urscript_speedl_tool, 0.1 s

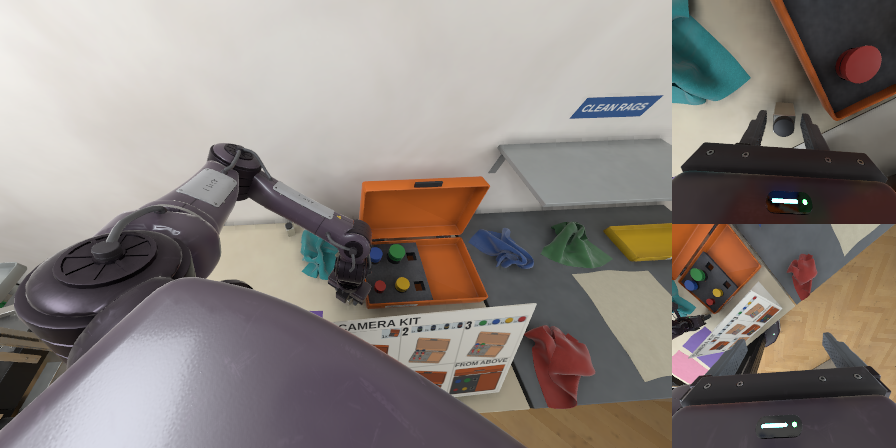R 462 196 24, 0 100 0, 85 0 -52, 110. L 35 693 222, 0 100 0, 84 0 -54, 49. Base. Head 32 54. Camera 733, 0 81 58, 100 0 0

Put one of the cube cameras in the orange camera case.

speedl(in_tool([0.000, 0.000, 0.000, 0.00, 0.00, 0.00]), a=5) # right
rq_move(0) # right
speedl(in_tool([-0.003, 0.002, -0.003, 0.00, 0.00, 0.00]), a=5) # left
rq_move(156) # left
set_base([0.000, 0.000, 0.00])
set_head([0.00, 0.00])
